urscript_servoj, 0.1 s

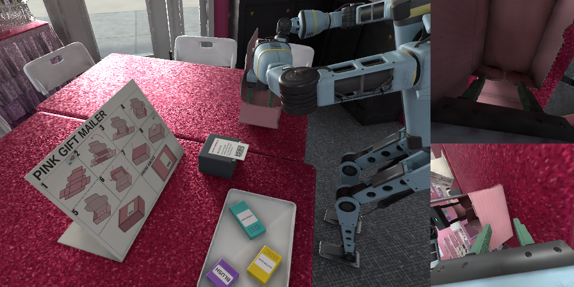R joints 80 47 -65 73 118 -71 4, 542 -225 70, -8 76 -64, 7 -64 -77, 48. L joints 99 29 -85 94 75 -86 -19, 514 121 84, 1 -2 -100, -99 -12 -1, 69. Torso joints 413. Base. Camera 299 1027 669, 31 -69 -66, -91 -41 -1
servoj([1.3998, 0.8140, -1.1313, 1.2792, 2.0671, -1.2462, 0.0688]) # right
rq_move(145) # right
servoj([1.7365, 0.5105, -1.4906, 1.6408, 1.3145, -1.5073, -0.3258]) # left
rq_move(96) # left
set_torso([0.413])
set_base([0.000, 0.000, 0.0000])

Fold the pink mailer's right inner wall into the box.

servoj([1.3924, 0.7968, -1.1327, 1.2518, 2.0602, -1.2442, 0.0518]) # right
servoj([1.7227, 0.5059, -1.4987, 1.6231, 1.3215, -1.5043, -0.3355]) # left
set_base([0.000, 0.000, 0.0004])
